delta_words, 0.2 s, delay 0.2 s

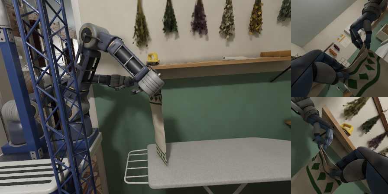R 37 166 777, 11 77 63, 14 -64 75, 0, tips 12 29 105, 16 42 105, 4 42 106, -10 38 103. L -2 167 880, 69 66 -30, -61 75 26, 0, tips 13 -32 105, 17 -44 106, 3 -40 105, -10 -38 102. Camera 1470, -2 24 97, 100 7 0

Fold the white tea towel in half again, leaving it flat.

R up 1 tipaway 0t502519493i500490496m500494496r500500500 L left 1 tipaway 0t501483493i499512496m500504498r500500500
